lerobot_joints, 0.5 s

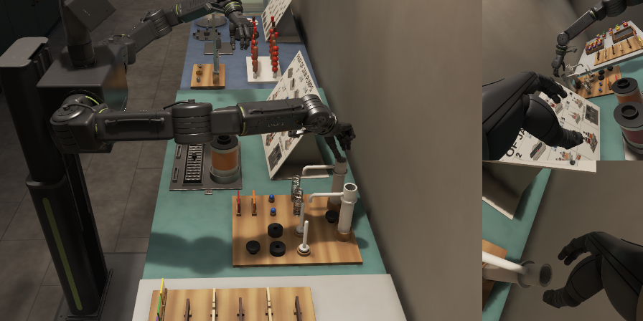R joints 102 17 -116 41 130 -41 -64, 758 -145 208, 43 -19 -88, 41 91 0, 49, tips 13 8 104, 19 70 105, 5 71 105, -9 34 56, -18 33 50. L joints 83 75 -59 93 133 -75 -34, 477 299 335, 0 -39 -92, -51 79 -34, 54, tips 13 -6 105, 20 -73 105, 6 -73 105, -8 -34 55, -18 -33 50. Torso joints 681. Base. Camera 475 -1217 957, 0 81 -58, 100 -1 -1
{"right_j1.pos": 101.7, "right_j2.pos": 17.4, "right_j3.pos": -115.9, "right_j4.pos": 40.8, "right_j5.pos": 129.7, "right_j6.pos": -41.1, "right_j7.pos": -63.6, "right_grip.pos": 61, "right_thumb_x.pos": 13.0, "right_thumb_y.pos": 8.4, "right_thumb_z.pos": 104.4, "right_index_x.pos": 19.5, "right_index_y.pos": 70.4, "right_index_z.pos": 105.1, "right_middle_x.pos": 5.2, "right_middle_y.pos": 70.6, "right_middle_z.pos": 105.3, "right_ring_x.pos": -8.5, "right_ring_y.pos": 34.1, "right_ring_z.pos": 55.6, "right_little_x.pos": -17.5, "right_little_y.pos": 33.0, "right_little_z.pos": 50.4, "left_j1.pos": 82.9, "left_j2.pos": 75.1, "left_j3.pos": -58.5, "left_j4.pos": 93.1, "left_j5.pos": 132.7, "left_j6.pos": -75.1, "left_j7.pos": -34.0, "left_grip.pos": 67, "left_thumb_x.pos": 12.6, "left_thumb_y.pos": -6.1, "left_thumb_z.pos": 104.5, "left_index_x.pos": 20.3, "left_index_y.pos": -72.9, "left_index_z.pos": 105.2, "left_middle_x.pos": 5.6, "left_middle_y.pos": -72.8, "left_middle_z.pos": 104.8, "left_ring_x.pos": -8.3, "left_ring_y.pos": -33.8, "left_ring_z.pos": 55.5, "left_little_x.pos": -18.1, "left_little_y.pos": -33.1, "left_little_z.pos": 49.6, "t1.pos": 680.7, "forward.pos": 0.0, "left.pos": 0.0, "turn_left.pos": 0.0}

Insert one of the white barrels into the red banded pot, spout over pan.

{"right_j1.pos": 101.5, "right_j2.pos": 18.0, "right_j3.pos": -116.0, "right_j4.pos": 41.6, "right_j5.pos": 129.5, "right_j6.pos": -40.5, "right_j7.pos": -63.5, "right_grip.pos": 58, "right_thumb_x.pos": 13.0, "right_thumb_y.pos": 11.3, "right_thumb_z.pos": 104.4, "right_index_x.pos": 19.5, "right_index_y.pos": 68.0, "right_index_z.pos": 105.1, "right_middle_x.pos": 5.2, "right_middle_y.pos": 68.0, "right_middle_z.pos": 105.3, "right_ring_x.pos": -8.6, "right_ring_y.pos": 34.2, "right_ring_z.pos": 55.7, "right_little_x.pos": -17.2, "right_little_y.pos": 33.0, "right_little_z.pos": 50.4, "left_j1.pos": 82.9, "left_j2.pos": 75.1, "left_j3.pos": -58.5, "left_j4.pos": 93.4, "left_j5.pos": 132.6, "left_j6.pos": -75.0, "left_j7.pos": -33.8, "left_grip.pos": 67, "left_thumb_x.pos": 12.6, "left_thumb_y.pos": -6.3, "left_thumb_z.pos": 104.5, "left_index_x.pos": 20.3, "left_index_y.pos": -73.1, "left_index_z.pos": 105.2, "left_middle_x.pos": 5.6, "left_middle_y.pos": -72.9, "left_middle_z.pos": 104.9, "left_ring_x.pos": -8.5, "left_ring_y.pos": -33.6, "left_ring_z.pos": 55.1, "left_little_x.pos": -17.9, "left_little_y.pos": -33.1, "left_little_z.pos": 49.4, "t1.pos": 680.6, "forward.pos": 0.0, "left.pos": 0.1, "turn_left.pos": 0.0}
